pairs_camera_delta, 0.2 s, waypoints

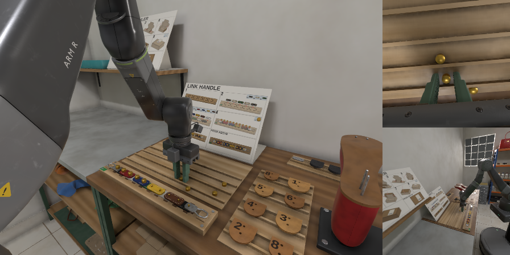R -32 161 608, 1 94 35, 81 19 -55, 24. Base. Camera 381, -1 -94 -35

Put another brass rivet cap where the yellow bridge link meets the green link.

position x=+0 y=-1 z=-1 rotation rx=+0.3 ry=-0.1 rz=-0.3 grip=-12 | base forward=+0 left=+0 turn_left=+0.0
